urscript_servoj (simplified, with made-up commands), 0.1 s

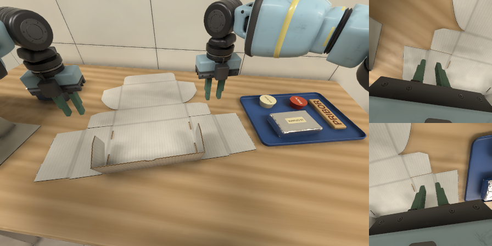R joints 139 24 -104 68 106 -88 42, 636 -177 896, 0 0 -100, 0 -100 0, 25. L joints 138 31 -104 70 104 -88 38, 636 229 893, 0 -1 -100, 0 -100 1, 25. Torso joints 300. Base. Head -10 45. Camera 227 -14 1203, 70 -12 -71, -17 -98 0
right: servoj([2.4230, 0.4217, -1.8212, 1.1930, 1.8428, -1.5306, 0.7359])
right: rq_move(197)
left: servoj([2.4148, 0.5326, -1.8115, 1.2215, 1.8181, -1.5414, 0.6588])
left: rq_move(197)
set_torso([0.300])
set_base([0.000, 0.000, 0.0000])
set_head([-0.1756, 0.7852])

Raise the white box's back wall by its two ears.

right: servoj([2.3825, 0.3580, -1.8605, 0.9626, 1.8520, -1.5152, 0.5665])
left: servoj([2.3580, 0.4582, -1.8153, 0.9737, 1.8024, -1.5353, 0.4899])
set_torso([0.298])
